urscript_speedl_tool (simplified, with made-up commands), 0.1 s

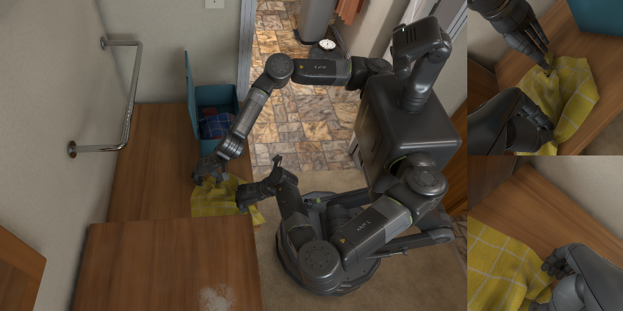R -59 977 608, 14 99 1, -99 14 4, 50, tips 15 14 125, 21 79 125, 4 79 126, -13 80 121, -27 82 109. L 80 996 538, 0 100 0, 99 0 -13, 0, tips 13 -40 125, 19 -52 126, 4 -50 126, -13 -47 122, -28 -49 109. Base. Camera 1021, 3 80 60, 100 -3 0

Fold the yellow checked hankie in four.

right: speedl(in_tool([0.001, 0.009, 0.050, 0.00, 0.00, 0.00]), a=5)
right: rq_move(121)
right: set_thumb([0.000, 0.000, 0.000])
right: set_index([0.000, 0.000, 0.000])
right: set_middle([0.000, 0.000, 0.000])
right: set_ring([0.000, 0.000, 0.000])
right: set_little([0.000, 0.000, 0.000])
left: speedl(in_tool([0.000, 0.000, 0.000, 0.00, 0.00, 0.00]), a=5)
left: rq_move(255)
left: set_thumb([0.000, 0.000, 0.000])
left: set_index([0.000, 0.000, 0.000])
left: set_middle([0.000, 0.000, 0.000])
left: set_ring([0.000, 0.000, 0.000])
left: set_little([0.000, 0.000, 0.000])
set_base([0.000, 0.000, 0.00])
